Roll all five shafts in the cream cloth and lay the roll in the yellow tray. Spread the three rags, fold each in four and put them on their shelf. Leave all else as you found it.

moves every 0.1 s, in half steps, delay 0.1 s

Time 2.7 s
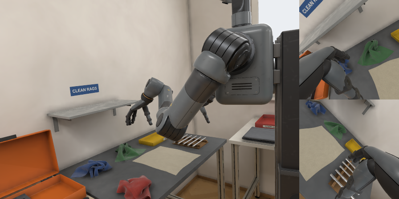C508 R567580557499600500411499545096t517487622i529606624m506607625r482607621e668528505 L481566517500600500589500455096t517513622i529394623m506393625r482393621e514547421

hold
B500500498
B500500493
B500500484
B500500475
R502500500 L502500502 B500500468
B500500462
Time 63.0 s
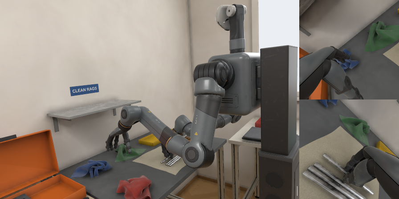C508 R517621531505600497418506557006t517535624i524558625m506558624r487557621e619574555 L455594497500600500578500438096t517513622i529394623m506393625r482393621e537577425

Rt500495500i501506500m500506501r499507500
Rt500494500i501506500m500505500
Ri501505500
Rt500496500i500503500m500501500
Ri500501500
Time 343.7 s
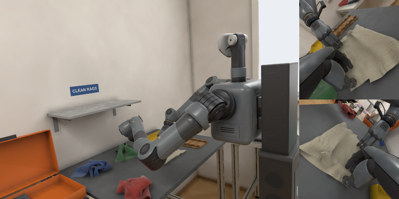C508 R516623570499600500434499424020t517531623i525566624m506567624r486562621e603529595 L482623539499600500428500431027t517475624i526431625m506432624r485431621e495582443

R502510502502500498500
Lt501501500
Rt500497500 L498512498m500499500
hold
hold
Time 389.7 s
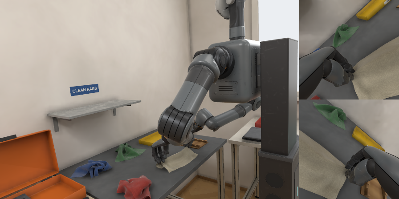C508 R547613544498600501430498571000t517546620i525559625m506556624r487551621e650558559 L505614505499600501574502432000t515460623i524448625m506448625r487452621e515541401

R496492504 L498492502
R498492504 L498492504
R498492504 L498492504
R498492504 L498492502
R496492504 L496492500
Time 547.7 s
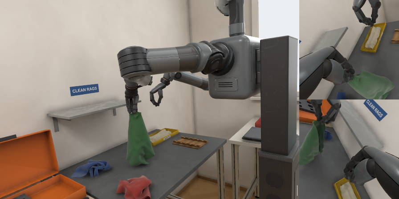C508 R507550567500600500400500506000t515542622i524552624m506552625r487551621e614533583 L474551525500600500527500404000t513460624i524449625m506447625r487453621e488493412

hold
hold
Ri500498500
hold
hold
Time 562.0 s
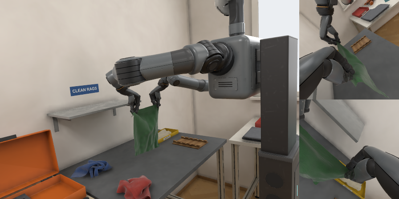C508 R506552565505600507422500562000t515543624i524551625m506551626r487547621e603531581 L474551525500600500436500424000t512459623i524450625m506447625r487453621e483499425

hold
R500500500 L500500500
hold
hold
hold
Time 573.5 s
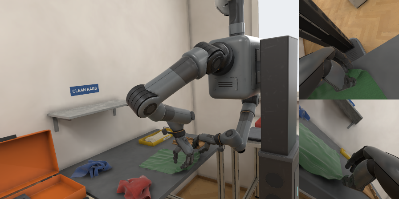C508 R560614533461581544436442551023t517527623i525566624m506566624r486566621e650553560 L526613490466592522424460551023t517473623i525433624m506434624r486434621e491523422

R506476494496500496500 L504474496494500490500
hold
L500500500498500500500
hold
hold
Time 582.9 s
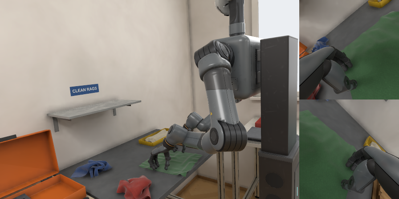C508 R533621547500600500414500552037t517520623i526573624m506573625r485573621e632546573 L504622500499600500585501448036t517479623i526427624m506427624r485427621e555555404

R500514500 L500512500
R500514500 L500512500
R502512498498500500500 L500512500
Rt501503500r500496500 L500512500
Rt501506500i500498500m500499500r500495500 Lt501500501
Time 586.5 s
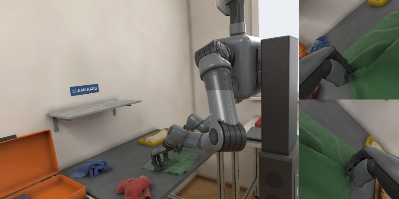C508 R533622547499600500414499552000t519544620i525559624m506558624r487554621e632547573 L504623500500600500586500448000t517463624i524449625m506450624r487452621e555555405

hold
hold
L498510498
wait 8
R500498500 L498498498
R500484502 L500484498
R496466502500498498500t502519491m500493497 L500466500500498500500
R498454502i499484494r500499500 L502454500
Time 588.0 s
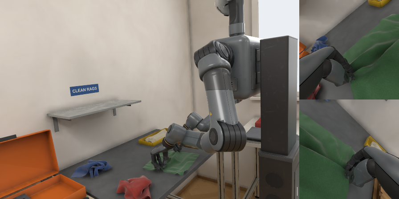C508 R533619548500600500414500551000t518544620i525559624m506556623r487554621e633546574 L504619500501600500586499449000t517462624i524449625m506450624r487452621e555555404

R498448502500498500500t503519491 L504448500500496502500
R496446504500496500500e497478522 L506446502
R494448508500492498500t503520491i499484494m500493498 L510448504500492500500
R493452514500488498500m500493497 L514452509500488500500
R493458520500484500500t503520490i499483493m500492497r500499500 L522458511500486500500
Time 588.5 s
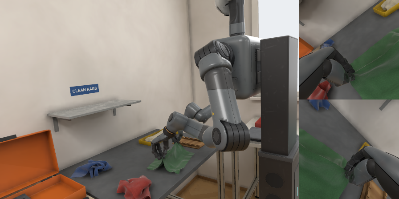C508 R531603550501600500410500544000t517545621i525558624m506556624r487553621e633540580 L507604501500600500590500456000t517462624i524449625m506450624r487452621e558555404

R495464524498482500500t503521490r500498500 L527464513500484500500
R495470524498482500500 L529472515500482500500e521512527
R495474524500482500500i499483493 L529476515500480500500e519512531
R493478524500482500500i499482493 L527478515498480500500
R493478524500482500500m500491496 L527478515498482500500
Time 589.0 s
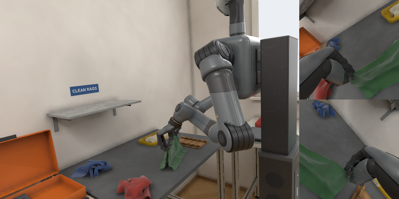C508 R530596556501600500404501530000t517545621i524558625m506556624r487551621e634531586 L514597505500600500596500470000t517462624i524449625m506450624r487452621e565558411

R495476524500482500500t504521489 L529478515500482500500
R495476524498482500500t504522489r500499500 L529476515500482500500
R495476524498482500500 L529476515500482500500e505510530
R495478524500482500500 L527478515500482500500e487512527
R493480522500482500500 L525482513500482498500e479512525
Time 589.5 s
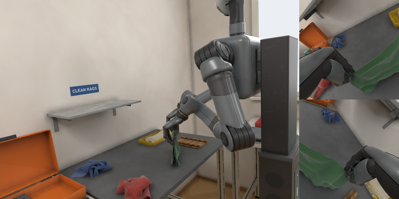C508 R529590562501600500401501512000t517545621i524558625m506556624r487551621e635521592 L522591509499600500599501487000t517462624i524449625m506450624r487452621e567561420

R495480520500484500500 L523484513500484498500e479510525
R497484516500488500500 L518486511500488500500e489506522
R498490510500492500500 L514488507500492500500
R500494506
R500498502
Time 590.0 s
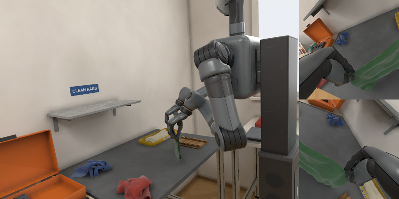C508 R528587566501600500400501503000t517545621i524558625m506556624r487551621e635515594 L527587511500600500600500497000t517462624i524449625m506450624r487452621e565562424

hold
hold
L500500500
hold
hold
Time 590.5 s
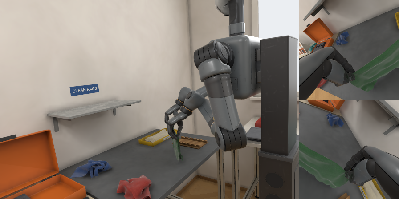C508 R528587566501600500400501503000t517545621i524558625m506556624r487551621e635516594 L526587511500600500600500497000t517462624i524449625m506450624r487452621e565562424

hold
hold
hold
hold
hold
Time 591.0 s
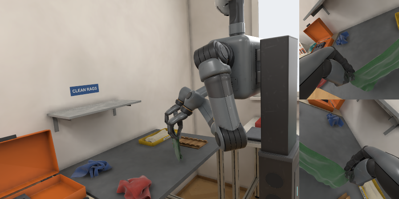C508 R528587566501600500400501503000t517545621i524558625m506556624r487551621e635516594 L526587511500600500600500497000t517462624i524449625m506450624r487452621e565562424

hold
hold
hold
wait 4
R492512500500500498500 L492512500498500498500
R482524499498500496500 L482526501498500494500
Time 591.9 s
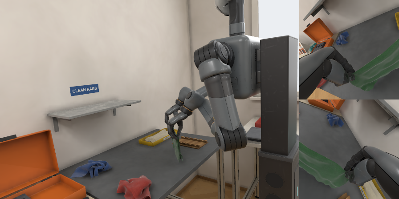C508 R528587566501600500400501503000t517545621i524558625m506556624r487551621e634516594 L526587511500600500600500497000t517462624i524449625m506450624r487452621e565562424

R466530499498500492500 L466532503500500490500
R450532500501500486500e428508497 L452534502501500486500e468504505
R442532502501500482500e414504494 L444534502499500482500e450506506
R438530501499500482500e412504488 L438532501499500482500e458506510
R440532501499500482500e413504480 L440532501501500482500e471504515
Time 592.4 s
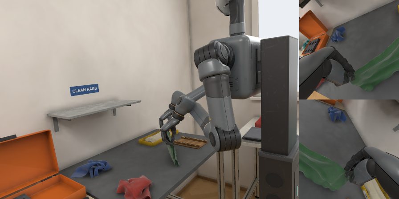C508 R517596566513599499401513502000t517545621i524558625m506556624r487551621e615519592 L515596512513599499599487497000t517462624i524449625m506450624r487452621e557564426

R444534502501500482500 L444534500501500482500e475504517
R448538502501500482500 L448538500499500480500e475504519
R448540502499500482500 L450542502499500480500e469502521
R448542502499500482500 L448544502501500482500e459498514
R450544502501500482500 L448544500501500482500e459498514
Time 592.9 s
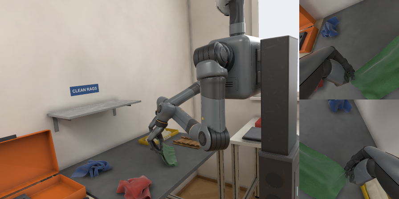C508 R502606566531595498405531502000t517545621i524558625m506556624r487551621e591521581 L501607512531595498595469498000t517462624i524449625m506450624r487452621e548564431

R454542502501500482500 L452542500501500482500e465500521
R456536502501500484500 L458538500499498484500e469498523
R464530504503502488500i499482492 L466530501499500488500
R476520503502502492500 L476522501500500492500
R490510502 L488510499
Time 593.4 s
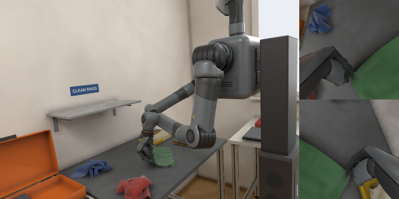C508 R491616566545589498411545502000t517545621i524558625m506556624r487551621e570524555 L490617512545589498589455498000t517462624i524449625m506450624r487452621e540564437

L498502500
R502500506502500500500 L502498500500500500500
hold
hold
hold
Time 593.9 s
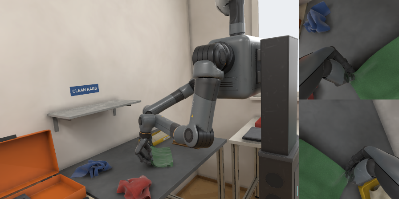C508 R490617566546589499411546502000t517545621i524558625m506556624r487551621e568524551 L489618512546589498589454498000t517462624i524449625m506450624r487452621e540564437

L500500500
hold
Lt504468485
Rt503514493i499487494m500495497r500503501 Lt503476489i499514494m500504497r500497500
Rt501498499i500498498m500502499r499508501 Lt501493496i500498499m500494499r499493500
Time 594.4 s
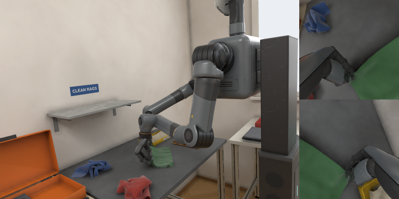C508 R490617567546589499411546502000t517545621i524558625m506556624r487551621e568524552 L489618512546589498589454498000t517462624i524449625m506450624r487452621e540564437

Rt500486502i501506500m500508500r499509500 Lt500507500i501490500m500486501r498481502
Rt500483503i501507500m500509500r499507499 Lt500511500i501487500m500487500r499486501
Rt500486503i501507501m500507501r499508500 Lt500513501i501488499m500490501r499493499
Rt500494501 Lt500506500i501494499m500496500r500498499
Ri500501500 Lt500501500i500499500r500499499
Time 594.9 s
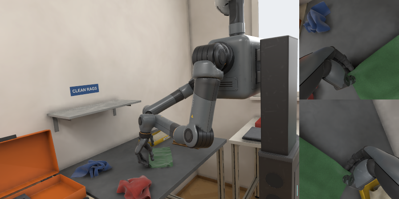C508 R490617566546589499411546502020t517529623i525565624m506565624r486563621e568524552 L489618512546589498589454498020t517472623i525435624m506435624r486436621e540564437

hold
R500498500
R498496500m500499500e498494504 L498498500
R496494500e496492502 L498494500
R496492500e496492500 L496490500
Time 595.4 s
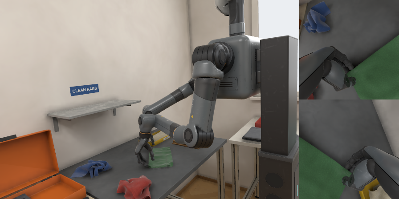C508 R490616567546589499411546502021t517528623i525565624m506565625r486565621e568523552 L489617512546589499589454498020t517472623i525435625m506434624r486435621e540564437

R494484498e498492504 L492484500
R490478500e498490508 L490480500
R494484500e498494508 L494486500
Re500498504
hold
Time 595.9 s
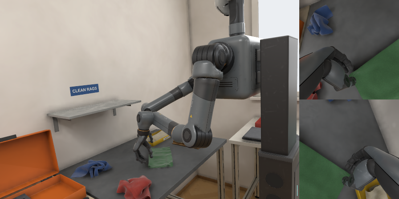C508 R488613566546589499411546502020t517528623i525565624m506565625r486565621e568521553 L487614512546589499589454498020t517472623i525435625m506434624r486435621e539563437

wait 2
R500500500
R500498502500500502500t500495500i501506500m500506500r499506500 L500496500500502502500t500505500i500495500m500495500r500494500
R504492502500500506500t500489500i501511500m500512500r499510500 L502490502500504504500t500511500i501489500m500490500r499489500
R512486505500502510500t500489500i501510500m500511500r499510500 L504482504502508508500t500511500i501489500m500490500r499489500
R518480505499504514500t500493500 L504476506501510512500
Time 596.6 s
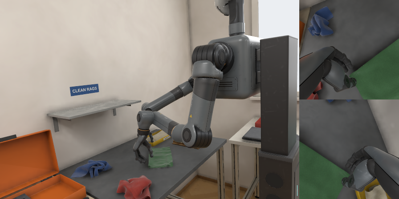C508 R489612567544590499410544502036t517521623i526573624m506573625r485573621e573520563 L487612512544590498590456496035t517479623i526427625m506427624r485427621e539563437

R522474503501506518500r500503500 L504474508501514516500m500497500
R528470501501506522500 L503470512503518518500
R538470500501510522500e573482573 L503472514505522518500
R550476496503516520500e575484563 L503482518505528514500
R558484492503520518500e578498549 L503492520508532510500
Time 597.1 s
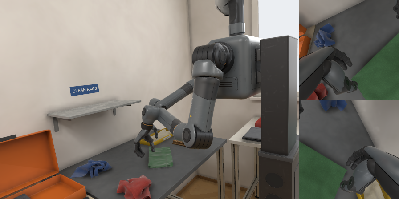C508 R496605568526597498404526511044t517516623i526577624m506577625r485577621e591516584 L487606515529596494593470479044t517483623i526423625m506423624r485423621e538563432

R562490491503522514500e579512535 L503496522508534508500
R567492489503524512500e577518525 L503500524508534506500
R569494487503526512500e575520517 L503502524508534506500
R569496489504526510500 L503500522506534506500
R567496489504524510500 L503500522508536506500
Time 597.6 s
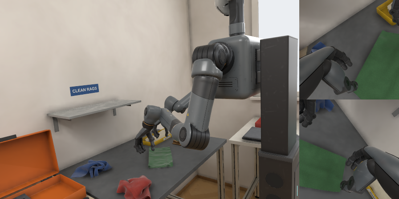C508 R514601565511599497406512533044t517516623i526577624m506577625r485577621e613520591 L487605522520598492583479449044t517483623i526423625m506423624r485423621e533561429

R565496489504526510500 L501502524508536506500
R563496489504526510500 L503502524508534506500
R557498486504526508500 L503500522508534506500
R547500484504528506500 L503500522508534506500
R535502481502528502500e514520491 L501500522508534506500
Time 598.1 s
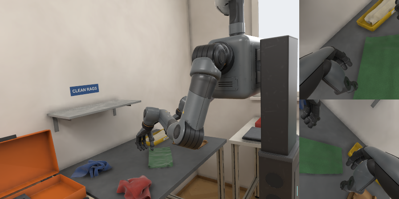C508 R531600562500600499418501558044t517516623i526577624m506577625r485577621e628526590 L488606529510599494560489421044t517483623i526423625m506423624r485423621e527558427

R527504479502528500500e500520490 L501502522508534506500
R521504477502528500500 L501502522506534506500
R519504477500530500500 L503500522506534506500
R521502479500530498500 L503502522508534506500
R521502477500528498500 L503506522508534506500
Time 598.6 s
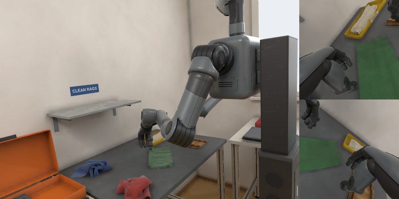C508 R537600556500600500437500578044t517516623i526577624m506577625r485577621e628533586 L488606535502600497531497405044t517483623i526423625m506423624r485423621e520555427

R519502477500526500500 L503512520506532504500
R517502481500524500500 L501520516504528502500
R515502483500522500500 L501526514502526500500
R513502485500518498500e491516486 L503526512502522500500
R510502488500514498500e490510490 L502522508502516500500
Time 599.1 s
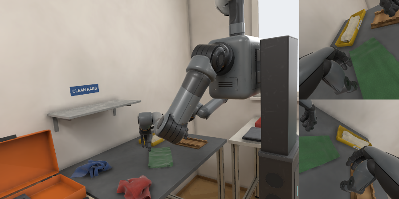C508 R542601551500600499455500589044t517516623i526577624m506577625r485577621e627539581 L489611540500600500507500400044t517483623i526423625m506423624r485423621e513552431

R508502492500510500500 L502516504502512500500
R506502494500508500500 L502510502500508500500
L500504502
hold
hold
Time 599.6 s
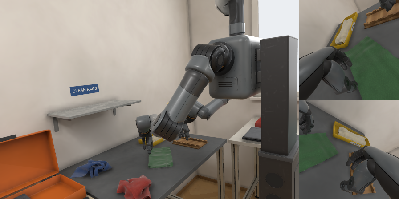C508 R543601550500600499462501592044t517516623i526577624m506577625r485577621e626541579 L489614541500600501499501400044t517483623i526423625m506423624r485423621e512551432

L504514498
L508528496
L510532496
L508528496
L504518498
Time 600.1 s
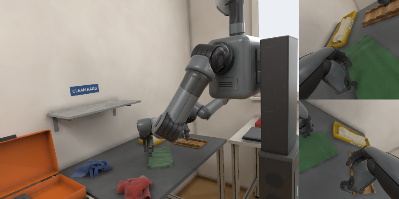C508 R543601550500600499462501592044t517516623i526577624m506577625r485577621e626541579 L490620540500600501499501400044t517483623i526423625m506423624r485423621e514552433

hold
hold
hold
L500504500
L500510500
L502514500
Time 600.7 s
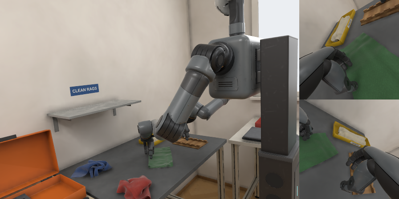C508 R543601550500600499462501592044t517516623i526577624m506577625r485577621e626541579 L491622540500600501499501400044t517483623i526423625m506423624r485423621e514553433

L500512500
L500512498
hold
hold
L500510498
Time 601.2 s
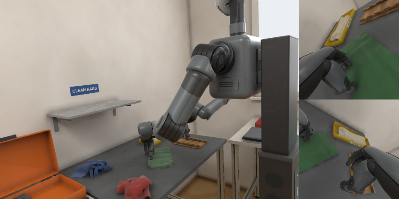C508 R543601550500600499462500592044t517516623i526577624m506577625r485577621e626541579 L491623540500600501499501400045t517484623i526423625m506423624r485423621e514553434

Lt500499501
hold
Lt501498500
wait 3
L500510498498500498500
hold
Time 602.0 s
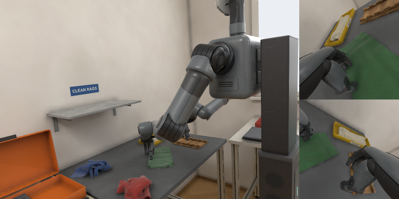C508 R543601550500600499462501592044t517516623i526577624m506577625r485577621e626541579 L491623540500600500499500400045t517484623i526423625m506423624r485423621e514553434

L500508498498500500500
Lt500495500i500505500m500505500r500505500
hold
L500510498m500505500r500505500
Lt500496500i500505500m500505500r500505500
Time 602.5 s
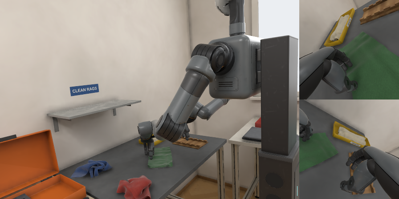C508 R543601550500600499462501592044t517516623i526577624m506577625r485577621e626541579 L491623540500600500499500400038t517481623i526426625m506427624r485427621e514553434

L500510496t500496500i500505500r500505500
Lt500496500i500505500m500505500r500505500
Lt500495500i500505500m500505500r500505500
Li500505500m500505500r500505500
Lt501495500i500505500m500505500r500505500
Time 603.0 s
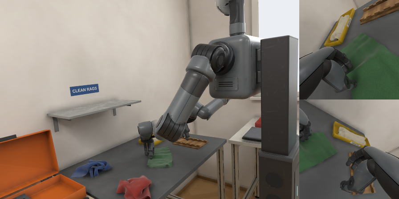C508 R543601550500600499462501592044t517516623i526577624m506577625r485577621e626541579 L491623540500600500499500400027t516477624i525432625m506435624r486435621e514553434

Lt501495500i500505500m500505500r500505500
Lt501495500i500505500m500505500r500505500
Lt500495500i500505500m500505500r500505500
Lt500494500i499505500m500505500r500505500
L500508496t500494500i499506500m500505500r500505500
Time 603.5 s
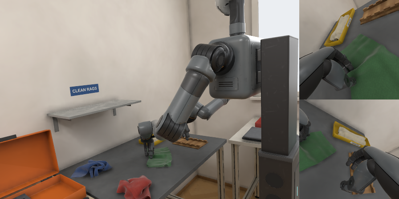C508 R543601550500600499462501592044t517516623i526577624m506577625r485577621e626541579 L491623540500600500499500400014t517471624i525439625m506442624r486442621e514553434

Lt500494500i499506500m500505500r500505500
L500510496t500493500i499506500m500505500r500505500
Lt500493499i499507499m500505500r500505500
Lt501496499i499507499m500505500r500505500
Lt501490498i500506498m500502499
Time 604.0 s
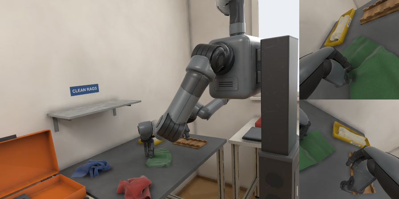C508 R543601550500600499462501592044t517516623i526577624m506577625r485577621e626541579 L491622540500600500499500400003t516467625i524446626m506448625r487450621e514553434

Lt503478493i499512495m500505497
Lt504467486i499517492m500508495
Lt505464484i498519491m500510495
hold
hold
